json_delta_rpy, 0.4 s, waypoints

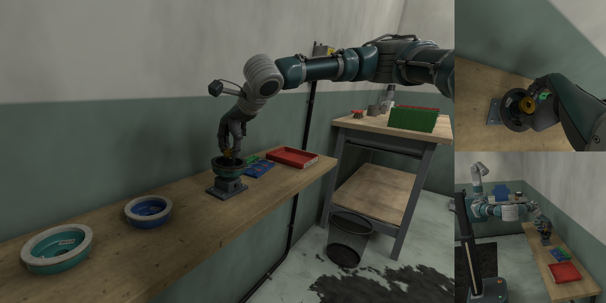R 566 -203 971, 0 -1 -100, 93 -37 0, 38, tips 15 20 124, 24 73 125, 6 73 125, -10 40 66, -21 39 59. Base. Camera 166 260 1165, 63 -71 -31, -74 -67 5

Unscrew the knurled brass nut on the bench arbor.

{"arm": {"position": {"x": -0.5, "y": 2.2, "z": 1.4}, "rotation": {"roll": 0.0, "pitch": -0.7, "yaw": -50.9}, "thumb": {"thumb_x": 0.1, "thumb_y": 0.5, "thumb_z": -0.7}, "index": {"index_x": 0.0, "index_y": 0.1, "index_z": 0.0}, "middle": {"middle_x": 0.0, "middle_y": 0.1, "middle_z": 0.0}, "ring": {"ring_x": -0.1, "ring_y": 0.1, "ring_z": -0.7}, "little": {"little_x": -0.3, "little_y": 0.0, "little_z": -0.6}}, "base": {"forward": 0.1, "left": 0.0, "turn_left": 0.0}}
